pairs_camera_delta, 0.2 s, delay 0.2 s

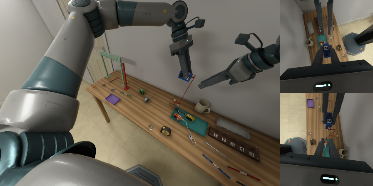R 306 -42 452, -29 31 90, 74 -52 42, 21. L 246 -102 481, 39 82 41, -67 56 -49, 25. Base. Head 25 45. Camera 716, 0 -70 -71

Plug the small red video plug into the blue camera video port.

R: position x=+67 y=+88 z=+30 rotation rx=-1.7 ry=+2.9 rz=+4.9 | L: position x=+81 y=+51 z=-10 rotation rx=-1.0 ry=-3.0 rz=-2.7 grip=-25 | base forward=+0 left=+0 turn_left=+0.0
